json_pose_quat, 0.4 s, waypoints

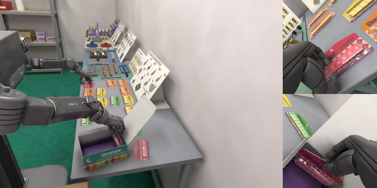R 549 -246 93, 12 -6 -99, 98 18 11, 0, tips 12 35 104, 19 44 105, 5 45 105, -8 36 47, -18 35 42. L 392 472 -2, 0 0 -100, -100 -5 0, 12, tips 14 -20 90, 15 -53 91, 6 -36 62, -8 -34 55, -18 -33 50. Base. Camera 479 -860 643, 23 84 -49, 97 -23 6
{"right": {"position": [0.549, -0.246, 0.093], "rotation": [0.067, 0.639, 0.766, 0.015], "gripper": 0.000, "thumb": [0.012, 0.035, 0.104], "index": [0.019, 0.044, 0.105], "middle": [0.005, 0.045, 0.105], "ring": [-0.008, 0.036, 0.047], "little": [-0.018, 0.035, 0.042]}, "left": {"position": [0.392, 0.472, -0.002], "rotation": [0.000, -0.725, 0.688, -0.002], "gripper": 0.012, "thumb": [0.014, -0.020, 0.090], "index": [0.015, -0.053, 0.091], "middle": [0.006, -0.036, 0.062], "ring": [-0.008, -0.034, 0.055], "little": [-0.018, -0.033, 0.050]}, "base": [0.000, 0.000, 0.000]}

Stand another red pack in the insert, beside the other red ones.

{"right": {"position": [0.550, -0.246, 0.087], "thumb": [0.013, 0.046, 0.100], "index": [0.018, 0.038, 0.102], "middle": [0.004, 0.039, 0.102], "ring": [-0.008, 0.036, 0.046]}, "left": {"position": [0.392, 0.472, -0.003], "rotation": [-0.001, -0.725, 0.688, -0.001], "gripper": 0.007, "thumb": [0.014, -0.024, 0.089], "index": [0.016, -0.049, 0.090], "middle": [0.006, -0.036, 0.061], "little": [-0.018, -0.033, 0.049]}}
